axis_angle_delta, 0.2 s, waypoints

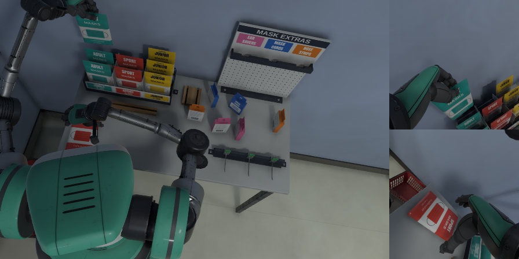R 402 177 891, 21 -1 -98, -9 100 -3, 96, tips 15 -18 120, 21 111 121, 4 112 122, -13 113 119, -28 110 98. L 685 163 1183, 19 -38 -90, -96 14 -26, 0, tips 16 -42 124, 20 -55 125, 4 -52 125, -12 -48 121, -28 -51 110. Base. Camera -65 -170 2043, 41 -7 -91, 12 -98 13

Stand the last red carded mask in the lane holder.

right position: -1.0 1.1 -1.5; rotation: 0.03 1.00 0.05 9.3; thumb: 0.0 0.0 0.0; index: 0.0 0.0 0.0; middle: 0.0 0.0 0.0; ring: 0.0 0.0 0.0; little: 0.0 0.0 -0.1
left position: 2.0 0.0 -3.6; rotation: 0.05 1.00 0.08 3.4; thumb: 0.2 -2.0 -0.9; index: 0.0 1.3 -0.5; middle: 0.0 0.5 -0.3; ring: 0.0 0.2 -0.1; little: 0.0 -0.1 0.0
base: 0.0 0.0 0.0
